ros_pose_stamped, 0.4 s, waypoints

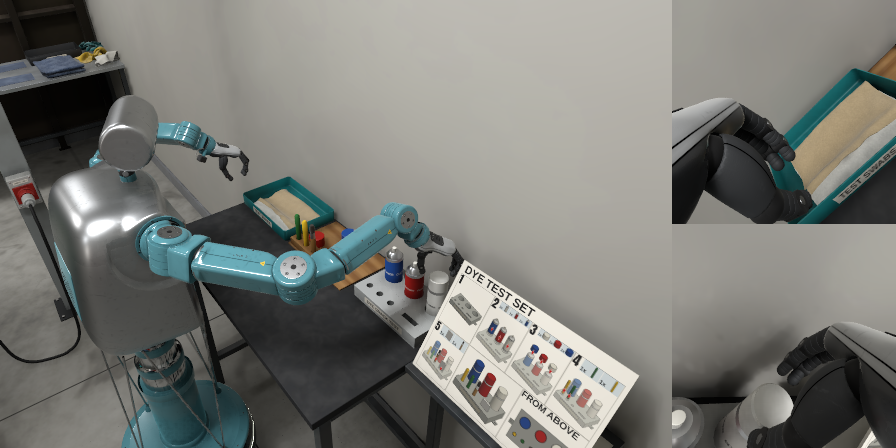R 635 -543 176, 8 8 -99, 79 -62 2, 61, tips 15 9 124, 21 85 125, 4 84 126. L 460 230 191, 14 -1 -99, -99 9 -14, 33, tips 15 -23 124, 21 -71 125, 4 -71 125. Base. Camera -149 -1219 1038, 47 67 -57, 80 -60 -4
right_pose: {position: {x: 0.6348, y: -0.5432, z: 0.1763}, orientation: {x: -0.898, y: -0.436, z: -0.054, w: 0.017}}
right_gripper: {position: 0.0606}
right_thumb: {thumb_x: 0.0152, thumb_y: 0.0090, thumb_z: 0.1242}
right_index: {index_x: 0.0212, index_y: 0.0846, index_z: 0.1254}
right_middle: {middle_x: 0.0045, middle_y: 0.0845, middle_z: 0.1258}
left_pose: {position: {x: 0.4597, y: 0.2296, z: 0.1914}, orientation: {x: -0.673, y: 0.737, z: -0.050, w: 0.047}}
left_gripper: {position: 0.0328}
left_thumb: {thumb_x: 0.0149, thumb_y: -0.0229, thumb_z: 0.1241}
left_index: {index_x: 0.0210, index_y: -0.0706, index_z: 0.1252}
left_middle: {middle_x: 0.0044, middle_y: -0.0708, middle_z: 0.1249}
base: {forward: 0.0000, left: 0.0000, turn_left: 0.000}

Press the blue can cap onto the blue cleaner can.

right_pose: {position: {x: 0.6389, y: -0.3964, z: 0.1950}, orientation: {x: -0.920, y: -0.388, z: -0.055, w: 0.012}}
right_gripper: {position: 0.0604}
right_thumb: {thumb_x: 0.0154, thumb_y: 0.0090, thumb_z: 0.1243}
right_index: {index_x: 0.0212, index_y: 0.0845, index_z: 0.1254}
right_middle: {middle_x: 0.0045, middle_y: 0.0843, middle_z: 0.1257}
left_gripper: {position: 0.0331}
left_thumb: {thumb_x: 0.0149, thumb_y: -0.0230, thumb_z: 0.1241}
left_index: {index_x: 0.0207, index_y: -0.0705, index_z: 0.1252}
left_middle: {middle_x: 0.0044, middle_y: -0.0707, middle_z: 0.1249}
base: {forward: 0.0000, left: 0.0002, turn_left: 0.000}
